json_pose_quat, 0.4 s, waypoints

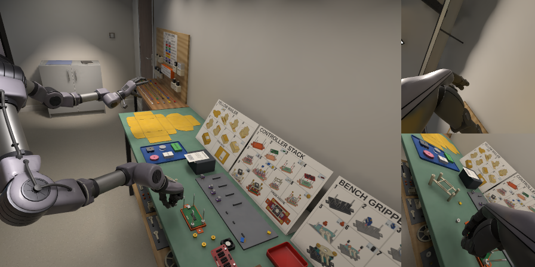R 400 -510 66, 1 -10 -100, 99 13 -1, 3, tips 15 36 123, 21 56 125, 5 53 125, -11 40 62, -27 38 56. L 817 218 288, 97 4 -23, -23 26 -94, 96, tips 15 12 123, 26 -105 124, 5 -106 125, -16 -106 122, -40 -102 103. Base. Camera -76 -1029 727, 69 57 -44, 66 -75 7
{"right": {"position": [0.400, -0.510, 0.066], "rotation": [0.034, 0.659, 0.751, -0.035], "gripper": 0.003, "thumb": [0.015, 0.036, 0.123], "index": [0.021, 0.056, 0.125], "middle": [0.005, 0.053, 0.125], "ring": [-0.011, 0.040, 0.062], "little": [-0.027, 0.038, 0.056]}, "left": {"position": [0.817, 0.218, 0.288], "rotation": [0.502, -0.485, 0.614, -0.367], "gripper": 0.096, "thumb": [0.015, 0.012, 0.123], "index": [0.026, -0.105, 0.124], "middle": [0.005, -0.106, 0.125], "ring": [-0.016, -0.106, 0.122], "little": [-0.040, -0.102, 0.103]}, "base": [0.000, 0.000, 0.000]}

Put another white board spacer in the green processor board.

{"right": {"position": [0.423, -0.520, 0.112], "rotation": [0.062, 0.565, 0.818, -0.091], "gripper": 0.000, "thumb": [0.016, 0.045, 0.121], "index": [0.020, 0.049, 0.123], "middle": [0.005, 0.049, 0.123], "ring": [-0.011, 0.041, 0.058], "little": [-0.027, 0.039, 0.053]}}
